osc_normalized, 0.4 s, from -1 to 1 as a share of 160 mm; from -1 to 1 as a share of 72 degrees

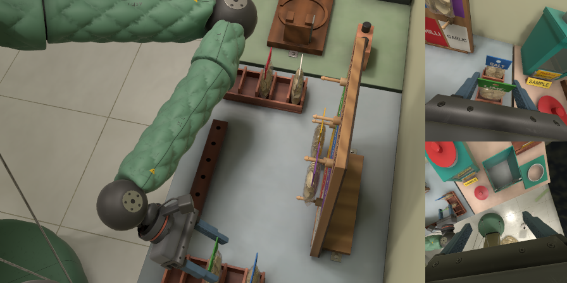R 694 -259 1226, 0 0 -100, 0 -100 0, 110. L 692 93 892, 78 15 -60, 19 -98 0, 69. Base. Camera 901 -349 1950, -25 52 -81, 90 43 -1

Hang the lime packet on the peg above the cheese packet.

[0.001, -0.003, -0.001, 0.000, 0.000, 0.000, -1.00, 0.018, 0.249, 0.315, 0.000, 0.000, 0.000, -0.24, 0.000, 0.000, 0.000]
